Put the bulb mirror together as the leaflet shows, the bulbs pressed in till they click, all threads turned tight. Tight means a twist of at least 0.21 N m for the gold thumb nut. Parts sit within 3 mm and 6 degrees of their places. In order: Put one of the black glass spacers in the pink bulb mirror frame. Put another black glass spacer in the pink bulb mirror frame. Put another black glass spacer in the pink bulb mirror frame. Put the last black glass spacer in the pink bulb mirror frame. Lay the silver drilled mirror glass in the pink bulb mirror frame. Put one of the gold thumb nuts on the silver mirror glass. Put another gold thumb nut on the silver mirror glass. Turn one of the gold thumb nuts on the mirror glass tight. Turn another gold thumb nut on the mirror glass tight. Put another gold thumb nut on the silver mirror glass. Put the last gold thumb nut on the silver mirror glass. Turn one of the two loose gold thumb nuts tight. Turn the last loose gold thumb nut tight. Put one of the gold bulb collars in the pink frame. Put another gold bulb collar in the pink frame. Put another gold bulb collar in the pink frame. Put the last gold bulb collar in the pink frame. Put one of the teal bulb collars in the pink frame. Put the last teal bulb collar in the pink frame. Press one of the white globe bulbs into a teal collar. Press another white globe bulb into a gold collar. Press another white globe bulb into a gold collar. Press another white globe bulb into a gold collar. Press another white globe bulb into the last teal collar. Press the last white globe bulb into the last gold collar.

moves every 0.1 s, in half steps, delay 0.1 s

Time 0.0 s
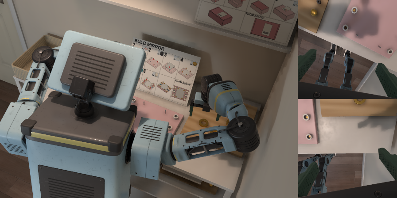C547 R568791495500600501598500478110e583723420 L467786533499600499598500479110e390743533

hold
B501502496
B502506485
B505512469
B508517455
B510522443
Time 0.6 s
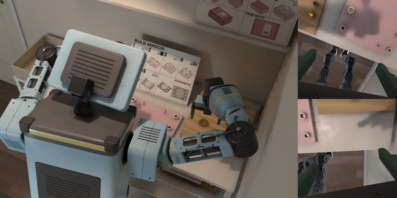C547 R569791489500600501596500472110e580723415 L471786533499600499596501472110e393743537

B511525435
B512527430
B513528429
B512527431
B511524437
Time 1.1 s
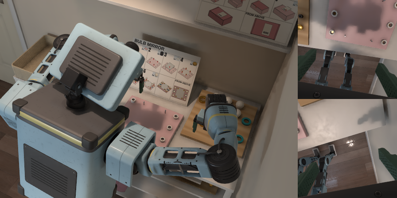C547 R568791466500600501586500449110e562723392 L484786533499600500586501449110e409743556

B509520447
B507516458
B505511471
B502505487
hold
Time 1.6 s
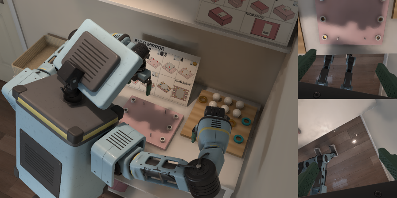C547 R564791451500600501577500436110e544723378 L492786532499600500577500436110e425743567

hold
hold
hold
hold
R500498500 L500498500
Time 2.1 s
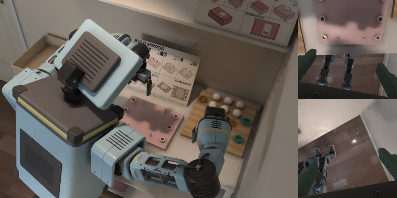C547 R565791451500600500577500436110e544723378 L492786532499600500577500436110e425743567

hold
R500498500e500512498 Le503506504
Re499520496 L500498500e505512507
Re499526496 Le507516507
Re497526494 Le507512507
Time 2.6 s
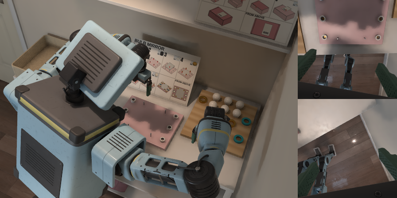C547 R565791451500600500577500436110e544726377 L492786532499600499577500436110e425745568

R500498500e499530496 Le509518506
R500498500e499534496 Le509524506
Re498534498 Le509520504
Re496536501 Le511524504
Re494536501 Le511526502
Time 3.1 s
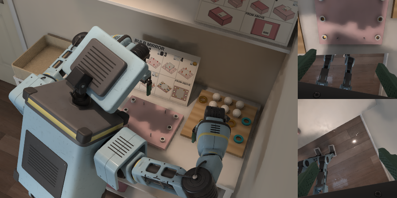C547 R565790451500600500577500436110e544734377 L493786532499600500577500436110e428750569

Re494534503 Le510526500
Re494532503 L500498498e510524500
R502500500e495530505 Le508524499
Re495528505 Le508522497
Re495528505 Le508522497
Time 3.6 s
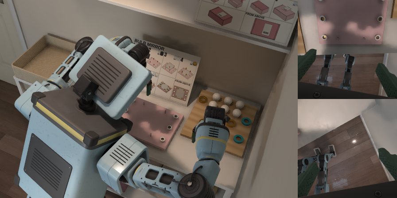C547 R565790451500600501577500436110e542743377 L493786531499600500577500436110e430757569

Re495524505 L498500500e506520497
Re495522505 Le506520497
Re495520505 Le505516495
R500502500e497518505 L502502500e505514495
Re497514505 Le504512497
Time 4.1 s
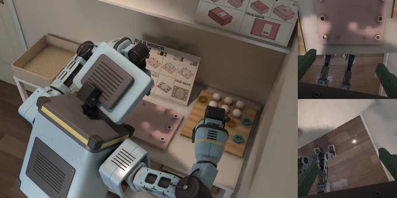C547 R565790451501600501577500436110e541750379 L492786532499600500577501436110e432762568

R500502502e497512505 L500502500e504512497
Re499510504 Le502510498
R500502500
hold
hold
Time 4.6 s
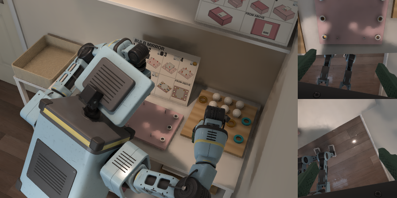C547 R565790451501600501577500436110e540753380 L492786531499600500577501436110e433764567

hold
R502504500 L500506502
R502516502e505520503 L500516502e507524503
R500532502e509542502 L502532502498500500500e509542504
R500542502e511552502 L502544500e507548507
R500540500e508550501 L500540498e503540506
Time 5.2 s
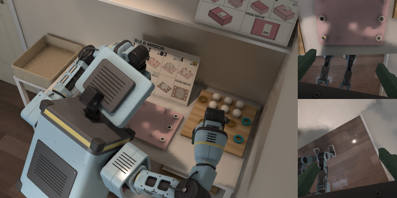C547 R565794451500600500577500436110e541757380 L493790532499600499577500436110e434769568

R500532498e506540499 L498530498e503530504
Re504524499
hold
hold
hold
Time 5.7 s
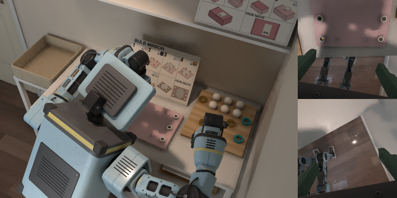C547 R565801451501600501577500436110e543766380 L492796532499600499577500436110e434776569

R500502500
L498504500502500500460
L485514509502500500460e476490513
L469528520500500500460e448486528
R498500500 L449544532500500500460e424486538
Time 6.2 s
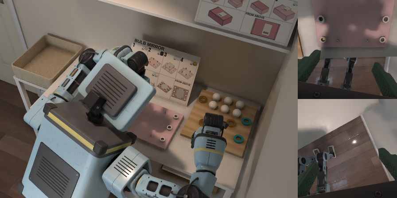C547 R565801451500600501577500436110e543766380 L490798533499600500577501436088e433775570

L432558541500500500460e409496545
L422568549500502500469e404524552
L416572552e402546552
L412576555
L412576555500500500500
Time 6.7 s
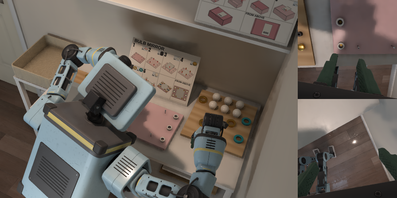C547 R565801451500600501577500436110e543766380 L470816545500600500576500435036e409778582

L414576552
L412576553
L412576553
L412576553e382546491
L423572547
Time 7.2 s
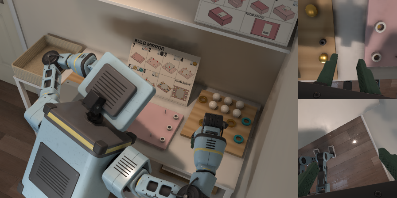C547 R565801451500600501577500436110e543766380 L446836559500600500576500435036e379794588

L436566540502502500500
L456556528
L474546515
L489528506
hold
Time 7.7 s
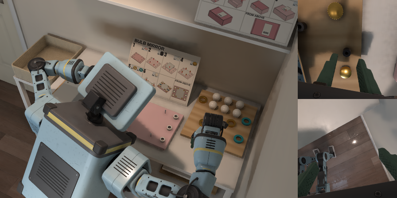C547 R565801451500600501577500436110e543766380 L434852567501600500575500434036e358803584

hold
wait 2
L502522502
L502544502
L502550500
L500542500
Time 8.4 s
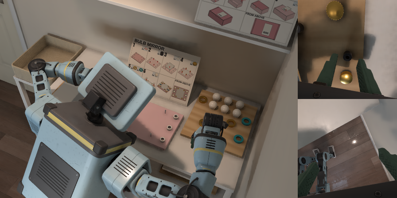C547 R565801451500600500577500436110e543766380 L434857567500600500576500434036e358806584

L500526500
hold
hold
hold
L500500500500500502464
hold
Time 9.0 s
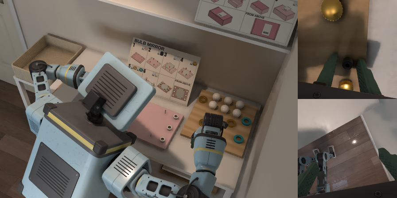C547 R565801451500600500577500436110e543766380 L434863567500600500576500434036e358808584

hold
hold
hold
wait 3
L500488500
L502468500e502482502
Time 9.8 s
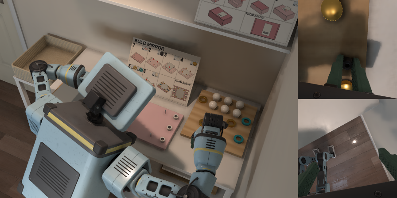C547 R565801451500600500577500436110e543766380 L434863567500600500576501434016e358808584

L512448500e515474505
L531432502e535472512
L558440504e562474519
L586464505e587480523
L605484507
